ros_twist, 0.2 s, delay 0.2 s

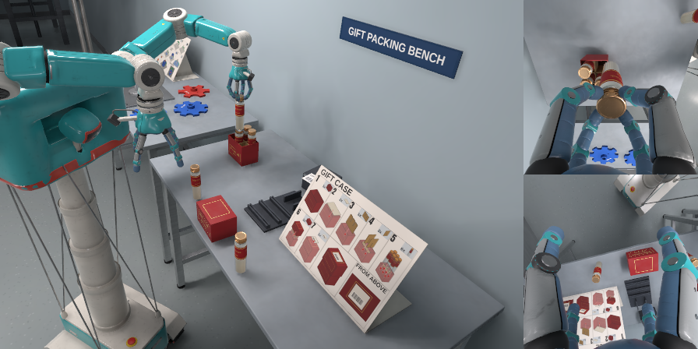R 468 -37 416, 0 0 -100, 0 100 0, 126, tips 0 -73 123, 72 0 123, 0 72 123, -72 0 123. L 339 576 338, 1 -1 -100, 26 -97 1, 29, tips 0 22 123, 21 0 123, 0 -21 123, -22 0 123. Base. Camera 1082 -638 916, -38 74 -56, 88 48 4

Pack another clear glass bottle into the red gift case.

right_twist: {linear: {x: 0.000, y: 0.000, z: 0.000}, angular: {x: 0.00, y: 0.00, z: 0.00}}
right_gripper: {position: 0.126}
right_thumb: {thumb_x: 0.000, thumb_y: 0.000, thumb_z: 0.000}
right_index: {index_x: 0.000, index_y: 0.000, index_z: 0.000}
right_middle: {middle_x: 0.000, middle_y: 0.000, middle_z: 0.000}
right_ring: {ring_x: 0.000, ring_y: 0.000, ring_z: 0.000}
left_twist: {linear: {x: 0.000, y: 0.021, z: -0.130}, angular: {x: 0.00, y: 0.00, z: 0.00}}
left_gripper: {position: 0.015}
left_thumb: {thumb_x: 0.000, thumb_y: 0.000, thumb_z: 0.000}
left_index: {index_x: 0.000, index_y: 0.000, index_z: 0.000}
left_middle: {middle_x: 0.000, middle_y: 0.000, middle_z: 0.000}
left_ring: {ring_x: 0.000, ring_y: 0.000, ring_z: 0.000}
cmd_vel: {linear: {x: 0.000, y: 0.000}, angular: {z: 0.00}}
